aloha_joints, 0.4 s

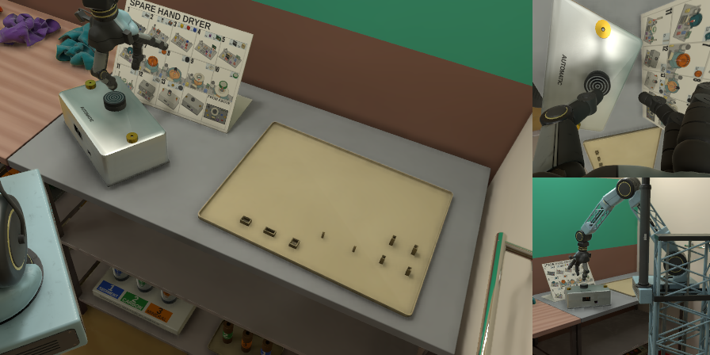R joints -75 29 -20 109 9 35 20, 424 553 1038, 15 9 -98, 85 49 17, 61, tips 0 -43 176, 30 122 159, 0 41 178, -30 124 157. Torso joints 551. Base. Camera 196 -561 1823, 37 59 -72, 89 -44 9
[-1.305, 0.506, -0.358, 1.896, 0.161, 0.616, 0.356, 0.40, 0.000, -0.043, 0.176, 0.030, 0.122, 0.159, 0.000, 0.041, 0.178, -0.030, 0.124, 0.157, 0.551, 0.000, 0.000, 0.000]

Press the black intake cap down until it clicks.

[-1.346, 0.436, -0.405, 1.860, 0.138, 0.724, 0.370, 0.40, 0.000, -0.044, 0.176, 0.030, 0.126, 0.156, 0.000, 0.041, 0.178, -0.030, 0.124, 0.158, 0.551, 0.000, 0.000, 0.000]
